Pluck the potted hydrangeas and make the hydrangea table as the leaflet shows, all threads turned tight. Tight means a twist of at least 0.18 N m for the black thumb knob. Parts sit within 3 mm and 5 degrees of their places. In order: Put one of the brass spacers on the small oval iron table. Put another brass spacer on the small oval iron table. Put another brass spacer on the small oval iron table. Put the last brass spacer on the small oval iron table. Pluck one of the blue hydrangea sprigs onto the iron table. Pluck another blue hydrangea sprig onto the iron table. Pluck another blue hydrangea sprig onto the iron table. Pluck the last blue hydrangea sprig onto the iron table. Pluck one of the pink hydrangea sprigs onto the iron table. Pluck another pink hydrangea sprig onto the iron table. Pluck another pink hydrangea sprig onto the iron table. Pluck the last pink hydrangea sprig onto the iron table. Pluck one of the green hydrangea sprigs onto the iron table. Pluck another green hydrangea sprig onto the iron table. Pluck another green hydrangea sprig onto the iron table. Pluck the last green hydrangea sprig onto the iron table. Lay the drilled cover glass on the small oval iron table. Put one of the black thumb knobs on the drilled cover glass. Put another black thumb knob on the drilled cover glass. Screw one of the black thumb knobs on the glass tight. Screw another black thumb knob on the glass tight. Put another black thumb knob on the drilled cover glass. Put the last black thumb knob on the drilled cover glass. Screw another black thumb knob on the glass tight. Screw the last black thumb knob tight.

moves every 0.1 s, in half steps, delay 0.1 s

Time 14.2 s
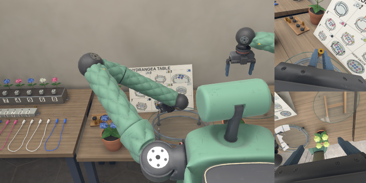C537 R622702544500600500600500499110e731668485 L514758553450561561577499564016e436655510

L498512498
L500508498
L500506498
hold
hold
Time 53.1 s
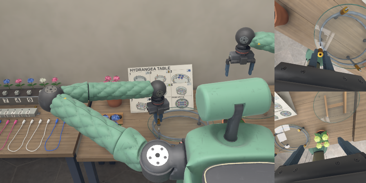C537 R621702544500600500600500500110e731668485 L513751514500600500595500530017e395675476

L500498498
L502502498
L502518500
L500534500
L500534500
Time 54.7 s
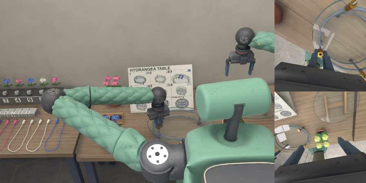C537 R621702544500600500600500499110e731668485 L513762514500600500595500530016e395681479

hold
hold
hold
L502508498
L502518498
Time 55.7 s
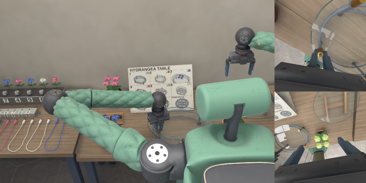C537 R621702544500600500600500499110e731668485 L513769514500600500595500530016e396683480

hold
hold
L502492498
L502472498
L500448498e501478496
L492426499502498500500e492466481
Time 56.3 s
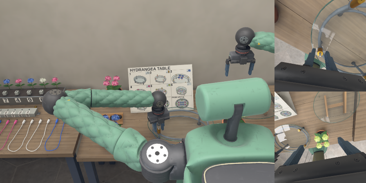C537 R621702544500600500600500499110e731668485 L513767514500600500595500530030e396682480

L480414500500496500530
L452428503500490500500
L424450508500482500500
L408464509500478500500
L404472510500478500500e458518414
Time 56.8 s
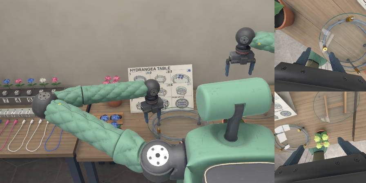C537 R622702544500600500600500500110e731668485 L503748515500600500593500538060e388678465

L403474512500478500500
L406472511500480502500
L404474510498480502500
L406474511500478502500
L406472511500478502500
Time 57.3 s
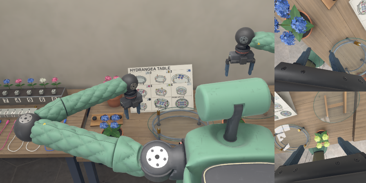C537 R621702544500600500600500499110e731668485 L476742519501600500583500555060e377686441

L414474508500480502500
L428478507500484500500
L452484505500488500500
L474490503
L494494499500498502500
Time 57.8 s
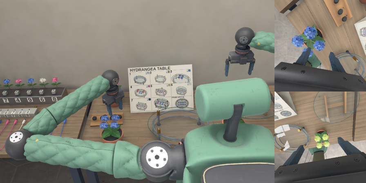C537 R621702544500600500600500499110e731668485 L455736521501600500573499569060e373693425

hold
hold
L504514497
L504532497
L504542497
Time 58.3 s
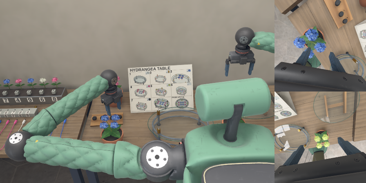C537 R621702544500600500600500499110e731668485 L454737521500600500572500570060e373693425

L502542500
L502534498
L502522498
L504508497
hold
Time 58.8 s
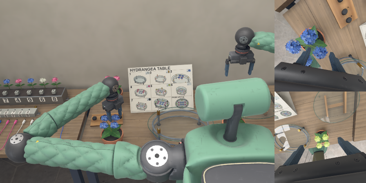C537 R621702544500600500600500499110e731668485 L454747521500600500572500569060e373695424

hold
L502496498500500500497
hold
hold
L502496498500500500497
hold
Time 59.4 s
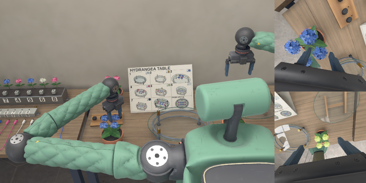C537 R621702544500600500600500499110e731668485 L454748521500600500572500569057e373695424

L502496498500500502497
hold
L502498498500500500497
hold
L502496498500500500497
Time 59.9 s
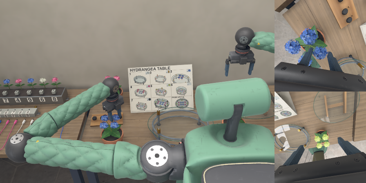C537 R621702544500600500600500499110e731668485 L454748521500600500572500569048e373695425

hold
hold
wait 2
L502488498e504486511
L502478498
L504460499
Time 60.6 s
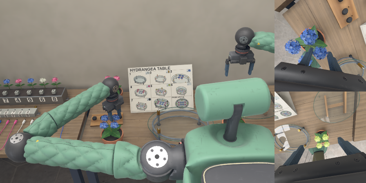C537 R621702544500600500600500499110e731668485 L454747521500600500572500569047e373694424

L510450498
L536448506
L567456510
L588478514
L599502516500502500500e530452596
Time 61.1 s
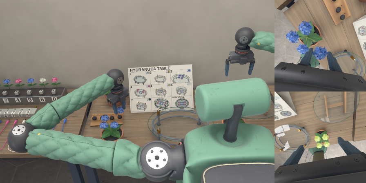C537 R621702544500600500600500499110e731668485 L464736523500600500572500569047e374689432

L601516516
L598522514
L596526513
L596528513e550476603
L596528515e555472602
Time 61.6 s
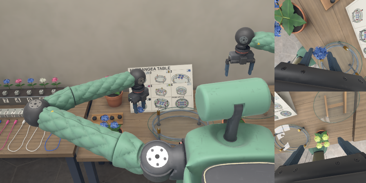C537 R621702544500600500600500500110e731668485 L491742528499600500572501569047e384679457

L596528515502502500500
L594528515
L598528514e572488601
L596528515e577492598
L596528515e581498595
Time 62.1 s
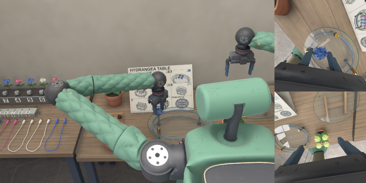C537 R621702544500600500600500499110e731668485 L517751533499600500573500568047e400673484

L594528515500502498500e582504589
L594528515e587508586
L594530513e588508579
L590528514
L571520511
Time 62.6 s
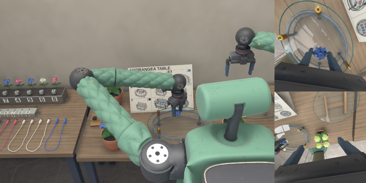C537 R622702544500600500600500499110e731668485 L543760537499600500574501568047e423672507

L552516507
L525506502
hold
hold
L498498498
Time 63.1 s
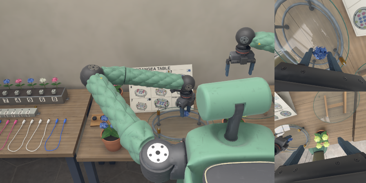C537 R622702544500600500600500500110e731668485 L553763539500600500574500568047e434674515

hold
hold
L498498498
L496498499
hold
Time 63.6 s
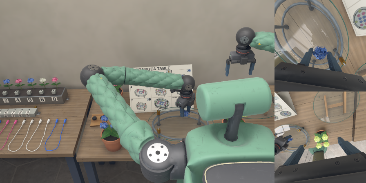C537 R622702544500600500600500499110e731668485 L553763539500600500574500568047e434674515

hold
L498498498
hold
L498506498
L498520498
L498530498
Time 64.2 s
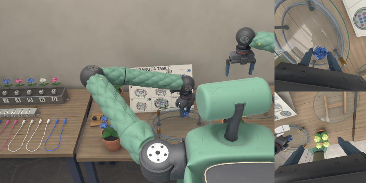C537 R622702544500600500600500499110e731668485 L553764539500600500574500568047e434674515

L498530498e512516510
L499526496
L499516496
L498510498
hold
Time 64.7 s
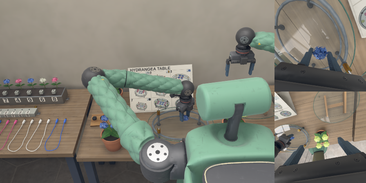C537 R622702544500600500600500499110e731668485 L553771539500600500574500568047e435678517

hold
hold
L500498498500500500509
hold
hold
hold
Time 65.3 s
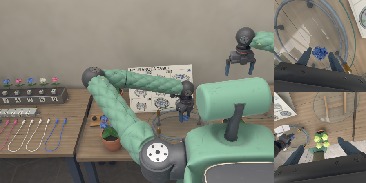C537 R622702544500600500600500499110e731668485 L553772539500600500574500568056e435678517

L497482496
L497456496
L489430494
L472414489e468464471
L446418482500500500504e449464455
